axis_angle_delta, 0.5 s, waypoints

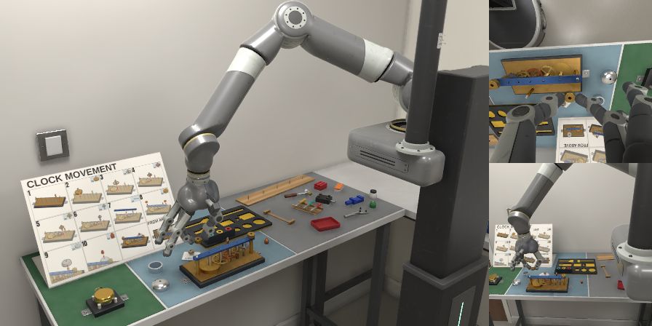R 307 558 988, 12 -1 -99, 7 100 0, 18, tips 0 -23 176, 30 100 173, 0 18 178, -30 100 174. Camera -691 1082 1599, 78 -53 -34, -56 -83 0

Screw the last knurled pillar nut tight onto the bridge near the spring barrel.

position: -0.9 1.5 -1.2; rotation: 0.97 -0.14 0.22 0.3; gripper: 0.3; thumb: 0.0 0.5 -0.2; index: 0.0 0.0 0.0; middle: 0.0 -0.7 -0.2; ring: 0.0 0.0 -0.1
